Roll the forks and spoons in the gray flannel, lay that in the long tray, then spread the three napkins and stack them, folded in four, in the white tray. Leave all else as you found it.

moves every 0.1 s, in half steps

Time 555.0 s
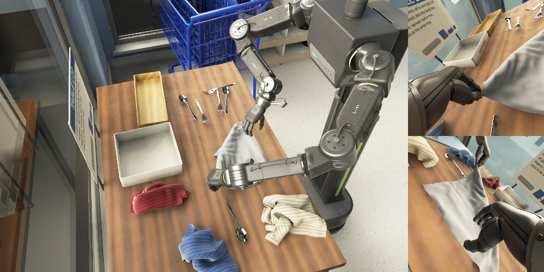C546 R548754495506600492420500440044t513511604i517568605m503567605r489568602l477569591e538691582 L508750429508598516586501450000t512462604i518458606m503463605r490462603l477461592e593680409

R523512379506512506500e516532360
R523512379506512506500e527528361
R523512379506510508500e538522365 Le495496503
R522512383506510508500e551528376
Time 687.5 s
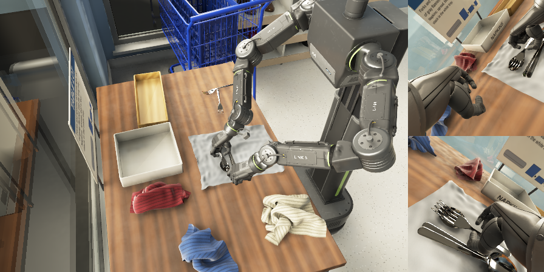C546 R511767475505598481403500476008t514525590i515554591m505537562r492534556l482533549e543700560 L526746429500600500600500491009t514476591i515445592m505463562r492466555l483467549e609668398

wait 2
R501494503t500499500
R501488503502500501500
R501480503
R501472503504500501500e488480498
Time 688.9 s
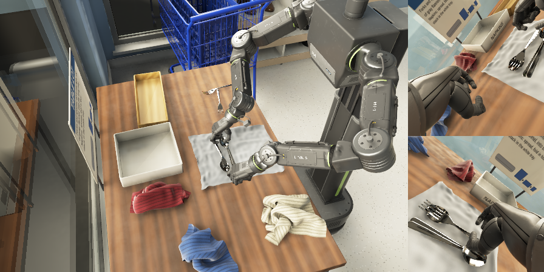C546 R511757486503599487403500477009t514524590i515554591m505537562r492534556l483533550e539694569 L526746429500600500600500491009t514476591i515445592m505463562r492466555l483467549e609668398

R504502617506506500500e497488594
R503504619506506500500e502488595
R502504621506506500500e508486597
R504504621506508500500e513486595
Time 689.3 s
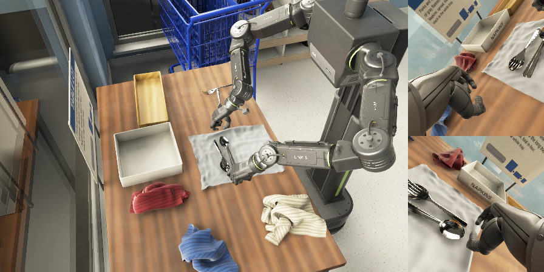C546 R511757506502600490402500481009t514524590i515554591m505537562r492534556l483533550e539692585 L526746429500600500600500491009t514476591i515445592m505463562r492466555l483467549e609667398

R504504621506508500500e519484597
R504504621506508500500e523482592
R504506621506506500500e527478591
R502506621506506500500e531476590
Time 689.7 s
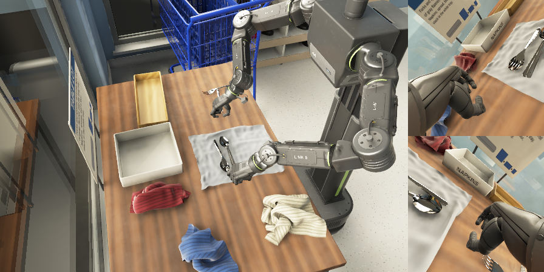C546 R512758526501600494401500485009t514524590i515554591m505537562r492534556l483533550e543689602 L526746429500600500600500491009t514476591i515445592m505463562r492466555l483467549e609668398

R503504619506506502500e535474585
R503504619506508502500
R503502619506508502500
R504504617506506500500
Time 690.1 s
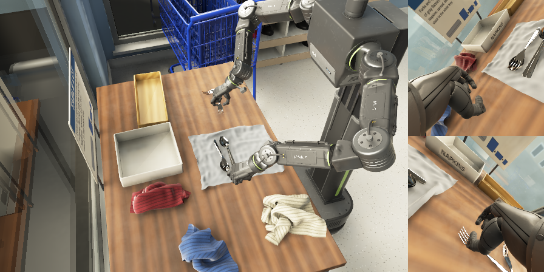C546 R512759546500600497401500489009t514524590i515554591m505537562r492534556l483533550e549684616 L526746430500600500600500491009t514476591i515445592m505463562r492466555l483467549e609667398

R503508606506506500500
R504514590
R503524560504504499500
R501532534
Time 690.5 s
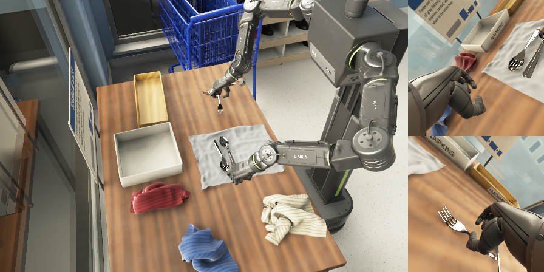C546 R512761560500600499400500491009t514524590i515554591m505537562r492534556l483533550e556681626 L526746430500600500600500491009t514476591i515445592m505463562r492466555l483467549e609667398

R502536513
R501534504e493512489
R502528501e493510489
R502522501e493508489
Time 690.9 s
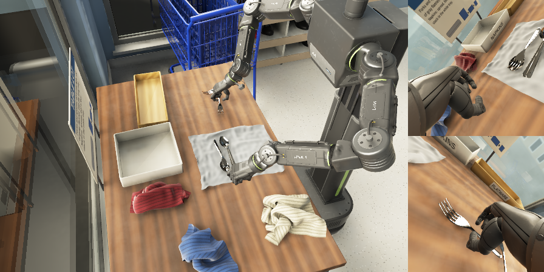C546 R512767561501600500400501492009t514524590i515554591m505537562r492534556l483533550e556683625 L526746430500600500600500491009t514476591i515445592m505463562r492466555l483467549e609668398

R504518501
R502518501
R502514501
R500510500
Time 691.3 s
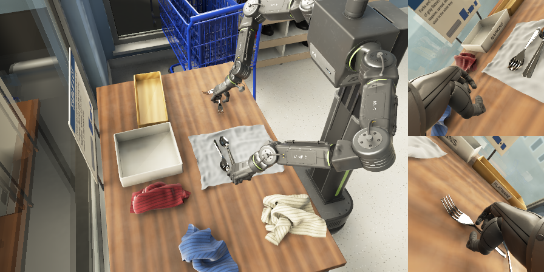C546 R512770561501600500400501492009t514524590i515554591m505537562r492534556l483533550e556685623 L526746430500600500600500491009t514476591i515445592m505463562r492466555l483467549e609667398

hold
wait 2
Rt500503500i500497500
Rt500505500i500495500
hold
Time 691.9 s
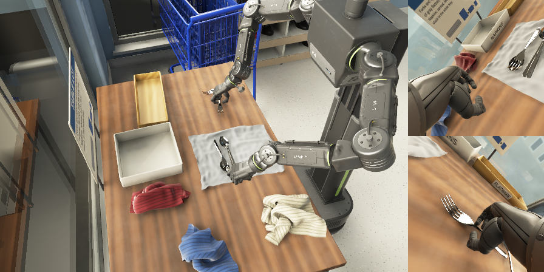C546 R512770561501600500400501492007t514525590i515553592m505537562r492534556l483533550e556685623 L526746430500600500600500491009t514476591i515445592m505463562r492466555l483467549e609667398

Ri501495500
Ri501495500
Rt500501500i501495500
Rt500502500i500495500
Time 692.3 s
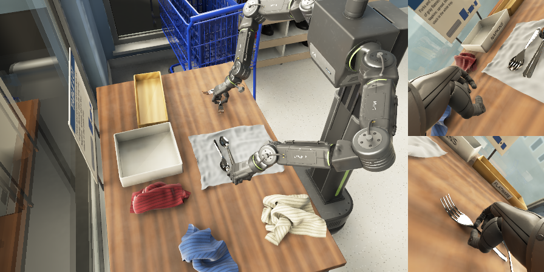C546 R512770561501600500400501492000t514529590i516547592m505537562r492534556l483533550e556685623 L526746430500600500600500491009t514476591i515445592m505463562r492466555l483467549e609667398

Rt500504500i500495499
Rt500501499i500498499
Rt501503498i501496497m500500498r500500498l500500499
Rm500500497l500500498
Rt501505498i501495498r500500497
Rm500500497l500500498
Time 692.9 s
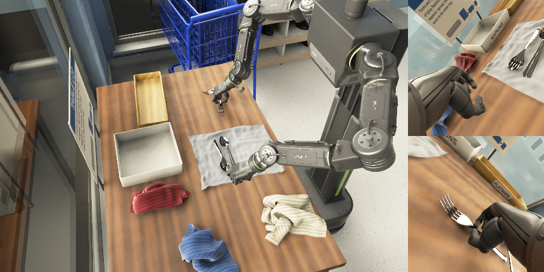C546 R512770561501600500400501492000t515530590i516545592m505537560r492534553l482533548e556685623 L526746430500600500600500491009t514476591i515445592m505463562r492466555l483467549e609667398

Rr500500498l500500498
Rt500504498m500500497r500500498
Ri501496497r500500498l500500498
hold
Rm500500498r499500498l500501498
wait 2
Rm500501499r500501499
hold
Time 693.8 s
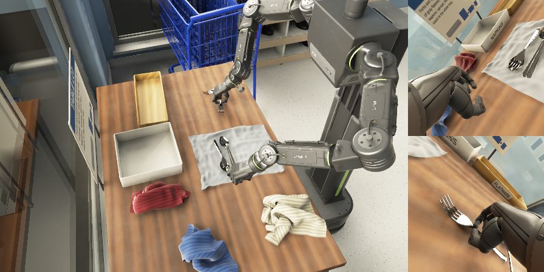C546 R512770561501600500400501492000t515530590i516545592m505537555r491534549l482534544e556685623 L526746430500600500600500491009t514476591i515445592m505463562r492466555l483467549e609667398

R503500499
hold
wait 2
R502496501
R502494501
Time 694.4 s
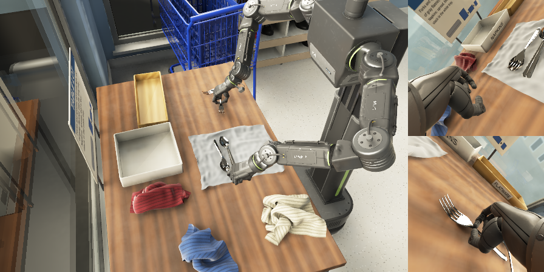C546 R512770560501600500400501492000t515530590i516545592m505538554r492535549l482534544e556685623 L526746430500600500600500491009t514476591i515445592m505463562r492466555l483467549e609667398

R502488501
R502484501
R502480501
R503478499
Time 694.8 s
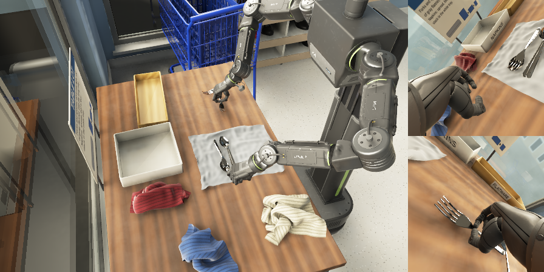C546 R512768560501600500400501492000t515530590i517544591m505538554r492535549l482534544e556684624 L526746430500600500600500491009t514476591i515445592m505463562r492466555l483467549e609667398

R503476499
R502476501
R502476501
R501476503
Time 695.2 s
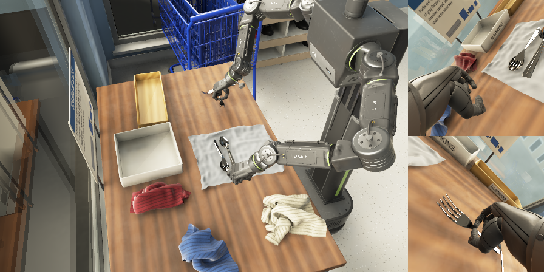C546 R512764560501600500400501492000t515530590i517544591m505538554r492535549l482534544e556682625 L526746430500600500600500491009t514476591i515445592m505463562r492466555l483467549e609667398

R502478501
R502478501
R502484501
R502488501
